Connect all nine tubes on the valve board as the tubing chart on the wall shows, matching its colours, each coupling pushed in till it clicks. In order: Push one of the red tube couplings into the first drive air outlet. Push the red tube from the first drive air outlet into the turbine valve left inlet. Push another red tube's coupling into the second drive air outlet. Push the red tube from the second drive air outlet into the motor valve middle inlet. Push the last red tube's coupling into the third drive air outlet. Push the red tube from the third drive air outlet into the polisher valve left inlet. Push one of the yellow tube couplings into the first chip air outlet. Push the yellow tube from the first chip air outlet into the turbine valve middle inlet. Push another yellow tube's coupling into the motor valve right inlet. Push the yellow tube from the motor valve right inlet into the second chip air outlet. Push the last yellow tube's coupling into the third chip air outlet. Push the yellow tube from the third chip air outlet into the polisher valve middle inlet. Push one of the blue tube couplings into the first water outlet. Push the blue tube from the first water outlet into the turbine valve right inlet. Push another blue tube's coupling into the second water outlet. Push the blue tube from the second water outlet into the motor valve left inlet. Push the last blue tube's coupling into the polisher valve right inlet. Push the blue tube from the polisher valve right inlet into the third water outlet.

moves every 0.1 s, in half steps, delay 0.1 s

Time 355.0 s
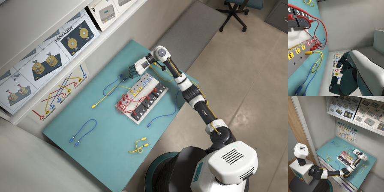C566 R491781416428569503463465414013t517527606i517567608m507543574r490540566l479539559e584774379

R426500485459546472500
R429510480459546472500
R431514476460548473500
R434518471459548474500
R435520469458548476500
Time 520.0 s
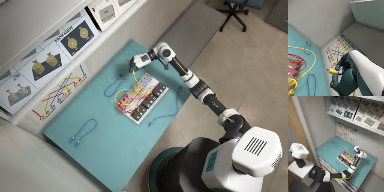C566 R498766411442581488436447444001t518534606i519556608m507545563r490542556l478542551e595766384

R623510515547458525500
R613514502544456524500
R602522487543454526500
R593532474539452527500
R584550461538454530500
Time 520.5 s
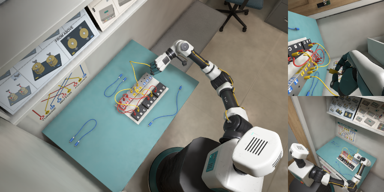C566 R526769413428570495474466409001t518534606i519556608m507545563r490542556l478542551e624757393

R573564455534458531500
R559576451529466528500
R547576454522474524500
R535564462516482518500
R525544474512488510500
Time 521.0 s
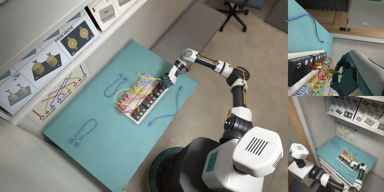C566 R539784403417554488506487401001t518534606i519556608m507545563r490542556l478542551e642745393

R513520485
hold
hold
hold
R501514499500500508500
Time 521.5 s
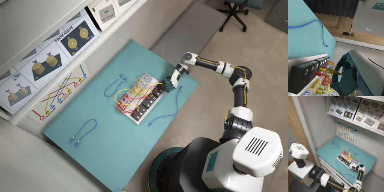C566 R542790399415551486512493401001t518534606i519556608m507545563r490542556l478542551e644742393

R501532499499500517500
R500540497498500515500
R497532500
R490520504
R484512509
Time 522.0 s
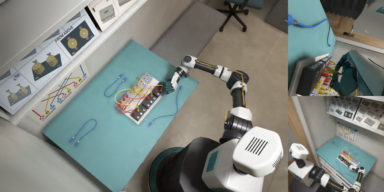C566 R542797400411543486513493401001t518534606i519556608m507545563r490542556l478542551e644751391

R478504512
R477500513
R478498512
R481498509
R487498507
